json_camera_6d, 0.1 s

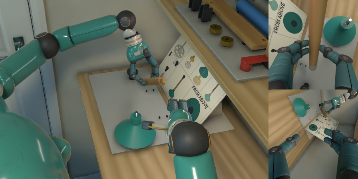R 99 83 851, -1 -4 100, 10 -99 -4, 62, tips 0 -44 146, 12 35 147, -12 35 147. L 54 -36 1266, 35 88 31, -86 44 -26, 21, tips 0 22 144, 12 -16 146, -12 -16 146. Base. Camera 944, 3 -77 -63
{"right": {"position": [0.099, 0.083, 0.851], "rotation": [-0.995, -0.099, -0.014, 0.099, -0.994, -0.041], "gripper": 0.062, "thumb": [0.000, -0.044, 0.146], "index": [0.012, 0.035, 0.147], "middle": [-0.012, 0.035, 0.147]}, "left": {"position": [0.054, -0.036, 1.266], "rotation": [0.365, 0.170, -0.915, -0.861, 0.436, -0.263], "gripper": 0.021, "thumb": [0.000, 0.022, 0.144], "index": [0.012, -0.016, 0.146], "middle": [-0.012, -0.016, 0.146]}, "base": [0.000, 0.000, 0.000]}

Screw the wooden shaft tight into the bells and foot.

{"right": {"position": [0.098, 0.075, 0.853], "rotation": [-0.982, 0.187, 0.010, -0.186, -0.982, 0.035], "gripper": 0.051, "thumb": [0.000, -0.034, 0.146], "index": [0.012, 0.033, 0.147], "middle": [-0.012, 0.033, 0.147]}, "left": {"position": [0.048, -0.039, 1.247], "rotation": [0.359, 0.053, -0.932, -0.843, 0.448, -0.299], "gripper": 0.006, "thumb": [0.000, 0.000, 0.134], "index": [0.012, 0.004, 0.137], "middle": [-0.012, 0.004, 0.137]}, "base": [0.000, 0.000, 0.000]}
